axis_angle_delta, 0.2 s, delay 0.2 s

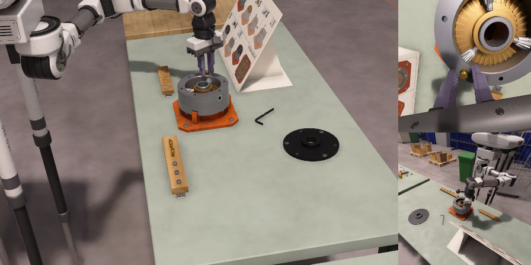R 689 191 118, 0 -1 -100, -77 -64 0, 23. Base. Camera 752 -1475 976, -5 83 -55, 100 2 -6

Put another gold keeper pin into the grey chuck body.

position: -0.2 -0.7 3.4; gripper: 2.4
